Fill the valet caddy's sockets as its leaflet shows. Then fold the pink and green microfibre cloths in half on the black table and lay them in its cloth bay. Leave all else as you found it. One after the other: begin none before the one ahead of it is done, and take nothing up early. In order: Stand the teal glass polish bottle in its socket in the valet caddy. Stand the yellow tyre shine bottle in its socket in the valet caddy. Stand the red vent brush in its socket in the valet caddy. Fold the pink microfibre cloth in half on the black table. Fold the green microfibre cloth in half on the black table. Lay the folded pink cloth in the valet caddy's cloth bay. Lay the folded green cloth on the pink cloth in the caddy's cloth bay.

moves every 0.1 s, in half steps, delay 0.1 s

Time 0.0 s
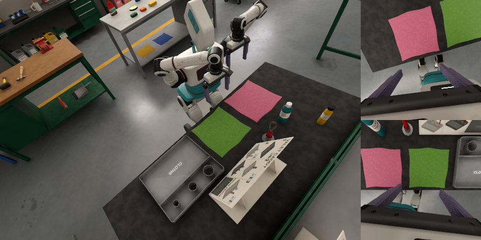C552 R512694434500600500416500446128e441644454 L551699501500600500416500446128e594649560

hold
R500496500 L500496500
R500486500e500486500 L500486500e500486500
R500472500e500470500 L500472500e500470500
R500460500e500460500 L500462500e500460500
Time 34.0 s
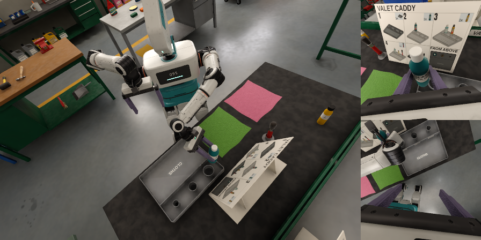C552 R425660397500600500401500485128e369610444 L496721351560571463447500415049e508654426

L469508467492532489500
L472506469492530491500
L477504476493524493500
L485502485495516495500
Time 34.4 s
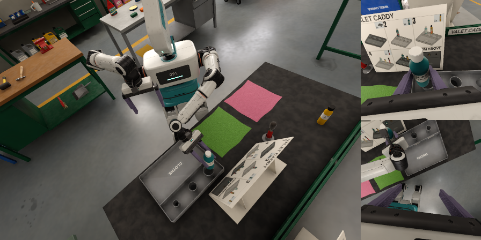C552 R425660397500600500401500485128e369610444 L490723343554564445429500430049e508654426

L493500493
hold
hold
hold
L500498500500500500500
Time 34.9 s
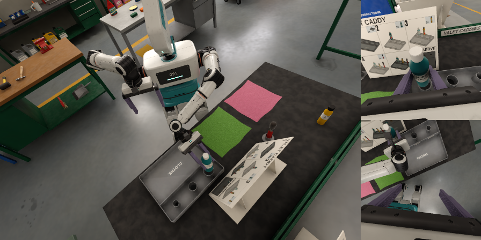C552 R425660397500600500401500485128e369610444 L489723342552563442426500433049e508654426

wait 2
L496518499
L493538497
L495546497
L498544500
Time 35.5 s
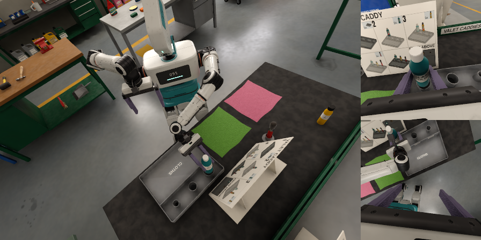C552 R425660397500600500401500485128e369610444 L488730341552563442426500433049e506659425

L500544500
L500542500
L498538502
L498528500
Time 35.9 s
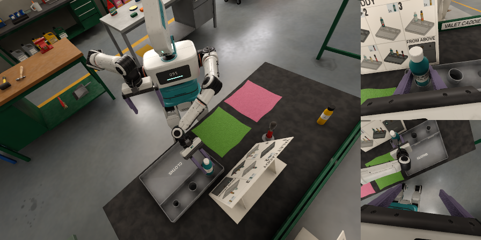C552 R425660397500600500401500485128e369610444 L488740341552563442426500433049e504664424

L500516500e504516499
Le506510499
hold
hold
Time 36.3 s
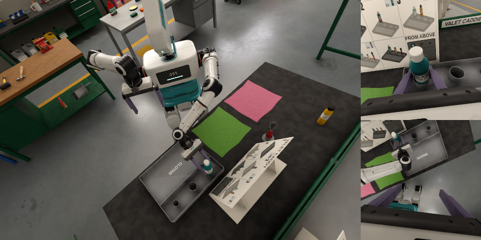C552 R425660397500600500401500485128e369610444 L488742341552563442425500433049e505667424

L500500502500500500531
hold
hold
hold
hold
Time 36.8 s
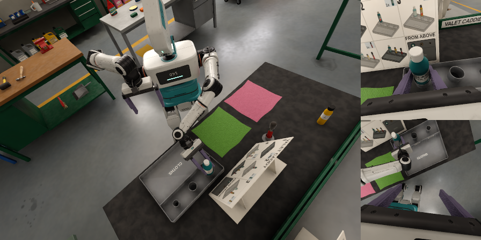C552 R425659397500600500401500485128e369610444 L488742341552562442425500433049e505667424

L500500500
L498498502
L487484515
L471466530
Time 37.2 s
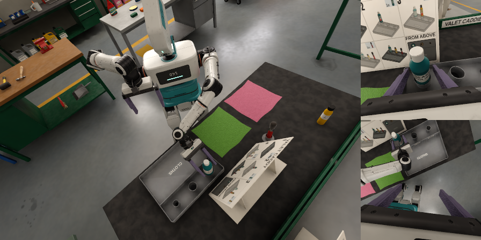C552 R425660397500600500401500485128e370610444 L488741342552562442425500433080e505667424

L458448547
L456436557
L484430556502504500500
L520430549502508500500
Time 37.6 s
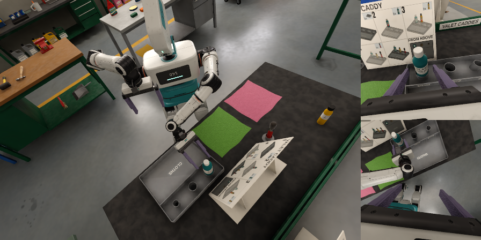C552 R425660397500600500401500485128e370610444 L480731351552562441425500434080e504658425

L556436536500510502500
L581446527502512502500
L592454523502512500500
L596460524502510500500
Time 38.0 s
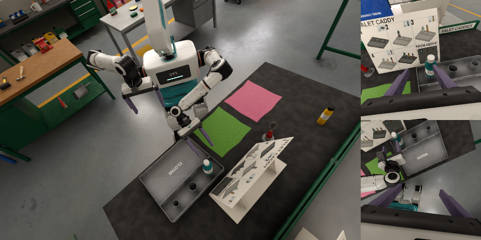C552 R425660397500600500401500485128e369610444 L492715360545563437419500441080e527642433

L599466528502508500500
L600470532
L598476536502502500500
L597478541502500502500
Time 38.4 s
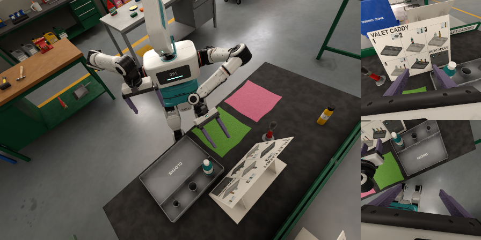C552 R425660397500600500401500485128e369610444 L514708367542564435416500446080e550637447

L598482544
L596486547502494500500e572504578
L597488551502492500500e566514579
L596490553502490500500e570540580
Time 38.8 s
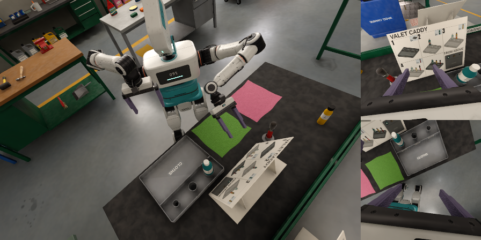C552 R425659397500600500401500485128e369609444 L536704377542565437417500445080e568640465

L596496555502488500500e566556581
L594498555500488500500e556562583
L592498558500488500500e547562587
L595500561502486500500
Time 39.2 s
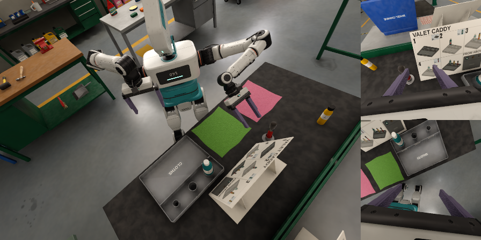C552 R425660397500600500401500485128e369610444 L557703390546566440421500439080e581653484

L594502564502484500500
L592504564502484500500
L592506564502482500500
L590508566500480500500
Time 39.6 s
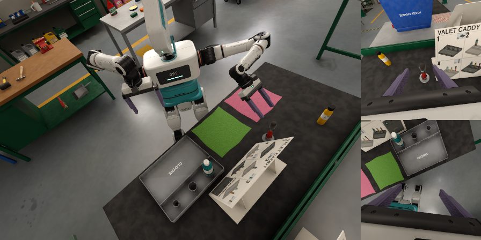C552 R425659397500600500401500485128e369610444 L578704404552567447428500430080e585668503

L588510569500480500500
L588510569502482500500
L588510569502480500500e484564556
L586512569500478500500e480558546
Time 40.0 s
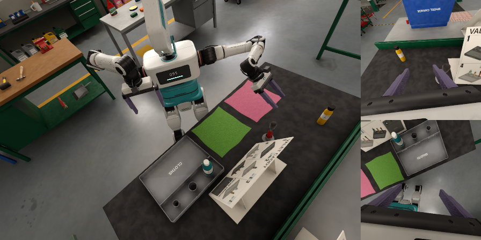C552 R425659397500600500401500485128e369610444 L598706419559567455439500421080e583684518

L586514569500478500500e478550545
L587514571502478500500e478544543
L585514573502478502500e478536537
L583516574500478502500e478530533
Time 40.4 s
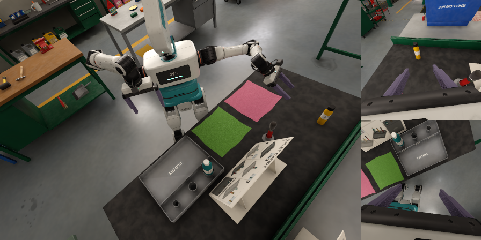C552 R425659397500600500401500485128e369610444 L617709434565568465452500412080e578694528

L581516572500478500500e479526530
L581516574500476500500e484518521
L581518574502476500500e485516519
L581518574502476500500e488512514
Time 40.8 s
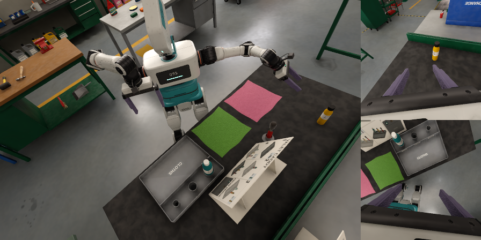C552 R425659397500600500401500485128e369609444 L635713451569569477468500405080e574699533

L579518575500476500500e492508510
L574518569500478500500e493508507
L555514553500482500500
L535508534500488500500
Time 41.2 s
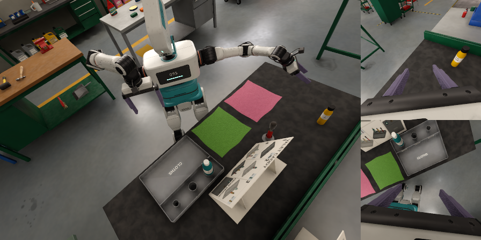C552 R425659397500600500401500485128e369610444 L652717467571570489485500401080e572700535

L517502517
hold
hold
hold
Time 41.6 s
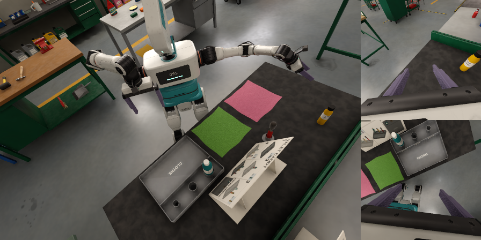C552 R425659397500600500401500485128e369610444 L656718470571570492488500401080e572700535

hold
B500500499
B500500490
B500500473
L499500496 B500500456
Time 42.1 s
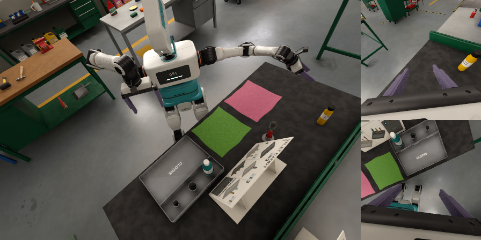C552 R423659397500600500401500487128e369609445 L655718465571570490486500401080e573700534

R496500499 B500500445
L499498496 B500500442
B500500445
B500500455
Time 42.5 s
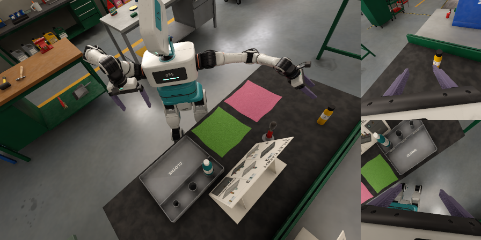C552 R403659403500600500400500506128e358610461 L643718426568570477468500405080e576699508

L500502502 B500500471
R502500502 L501502504 B500500489
R504500499 L503502506
hold
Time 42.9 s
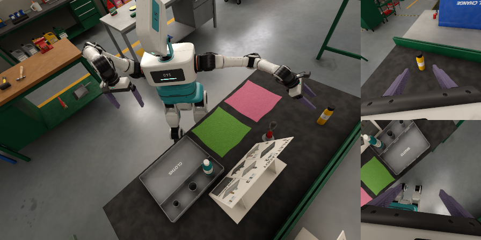C552 R398660406500600500401500512128e356610466 L639718416567570474463500407080e576699501

R500500500
hold
hold
hold
L519514492500500500497
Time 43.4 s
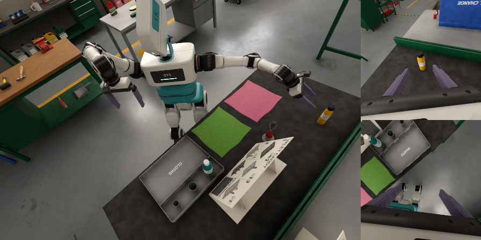C552 R398659406500600500401500511128e356610466 L639718417567570474463500407080e576700502

L539528482
L556542475e508490478
L564550472e509490472
L562552472e509488470
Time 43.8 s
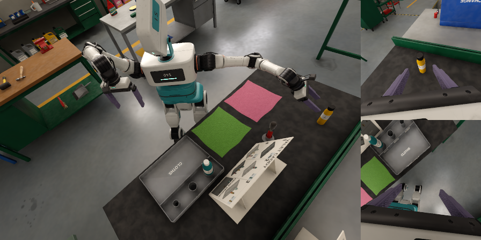C552 R398659406500600500401500511128e356610466 L649725413567570474463500407078e578697497

L554554475e511474473
L547556479e512462477
L541556482e512458475
L532546488e510462476
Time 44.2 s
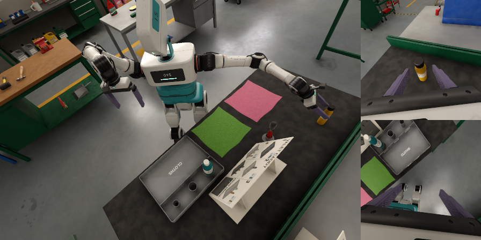C552 R398659406500600500401500511128e356609466 L661737408567570474463500407077e581689491

L523534492e508470476
L511518494e502482489
hold
L500500500
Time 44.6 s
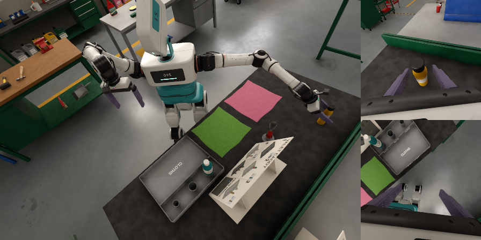C552 R398660406500600500401500511128e356610466 L665743406567569474463500407077e582685487

hold
hold
hold
L500500500500500500491
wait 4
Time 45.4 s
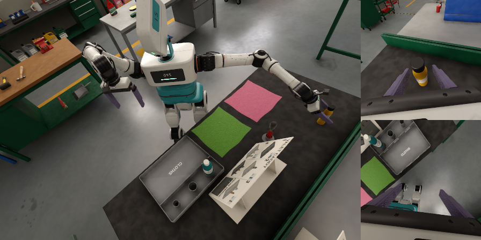C552 R398659406500600500401500511128e356610466 L665743406567569474463500407068e582685487

L500500500500500500491
hold
L500500500500500500491
hold
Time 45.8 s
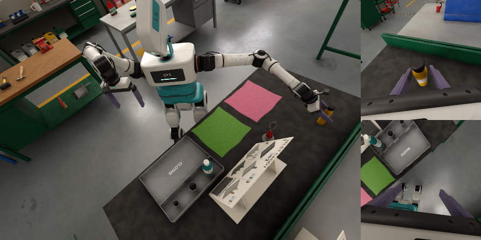C552 R398659406500600500401500511128e356610466 L665743406567569474463500407051e582685487

L500500500500500500491
hold
L500500500500500500491
hold
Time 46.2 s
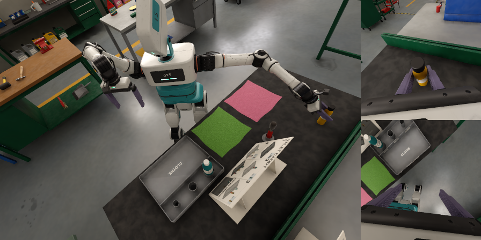C552 R398659406500600500401500511128e356610466 L665743406567569474463500407037e582685487

L500500500500500500491
hold
hold
L500486500
L500460500
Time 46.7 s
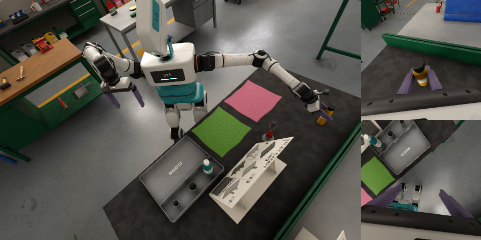C552 R398659406500600500401500511128e356610466 L665743406567569474463500407036e582685487

L495430497
L489406496
L482396491500502500500e500500498
L473398487500506500500e499502496
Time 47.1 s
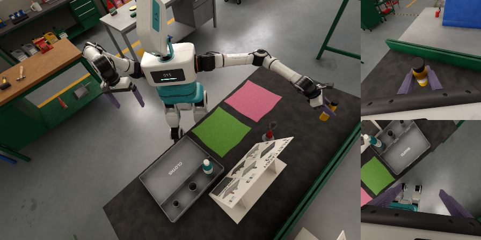C552 R398659406500600500401500511128e356610466 L663726405566570473463500407036e582685488

L461404479500506498500e500496492
L446412472500508498500
L432422464500510500500
L421436458500512500500
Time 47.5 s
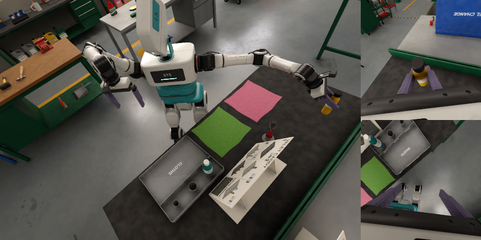C552 R398660406500600500401500511128e356610466 L653706400565569469457500410036e582683486

L414450453500514500500
L409462452500514500500
L407468450500514500500
L405470449500516500500
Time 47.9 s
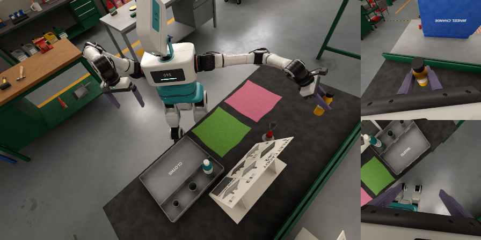C552 R398659406500600500401500511128e356610466 L634695390562569463448500414036e582679482

L405472451500516502500
L405472451500516502500
L403472451500516500500
L403474451500514500500
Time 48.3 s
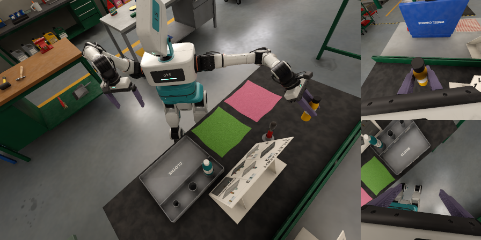C552 R398659406500600500401500511128e356610466 L612689379557569456438500421036e582674475

L403474451500514500500
L403476451500516500500
L404480453500514502500e486462456
L402482454500514502500e483456454
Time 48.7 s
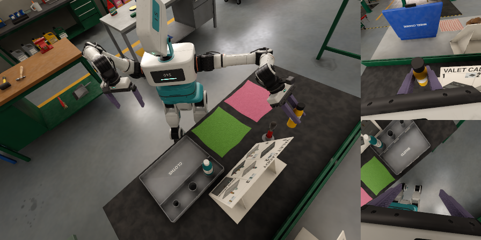C552 R398659406500600500401500511128e356610466 L591684368552569450430501429036e579666465

L402480454498514500500
L402486454500514500500
L401490452500514500500
L400492454500512500500
